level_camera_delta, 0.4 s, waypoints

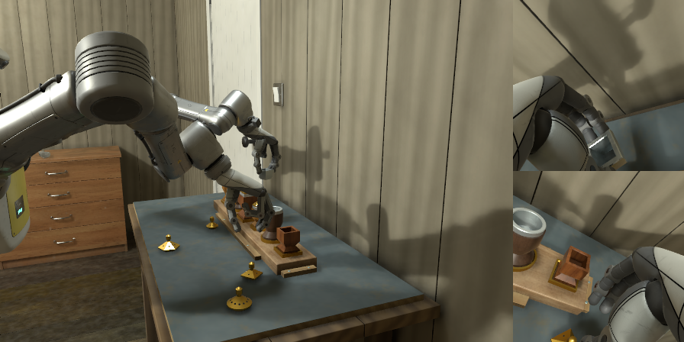R -23 332 932, 2 100 0, 99 -2 11, 35, tips 14 25 134, 26 76 135, 7 76 135, -11 44 71. L 28 275 1309, 0 100 0, -73 0 -68, 35, tips 14 -22 134, 26 -74 135, 7 -73 135, -11 -46 60. Base. Camera 1295, 0 21 98, 100 1 0

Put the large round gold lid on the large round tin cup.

R484537369499474502501t500500500i500500501m500500500r500500499 L522493356500523500485t501490499i500503499m500504499r500501501 B500500500
